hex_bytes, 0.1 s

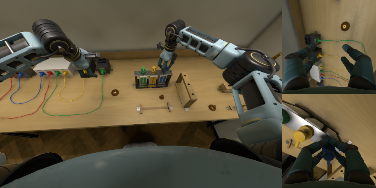R 151 427 462, 0 100 0, 79 0 62, 0, tips 19 -7 130, 19 8 130, -19 15 131, -19 -15 131. L -255 345 372, -2 90 43, 5 43 -90, 66, tips 19 41 131, 19 -42 131, -19 -42 131, -19 41 131. Base. Camera 595, 0 85 53, 100 0 0

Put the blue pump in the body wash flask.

7F87FD8048007FD8C9FFF800800800800800800800800800800800800800800800800800800690800800800800800800800800800800800800800800800
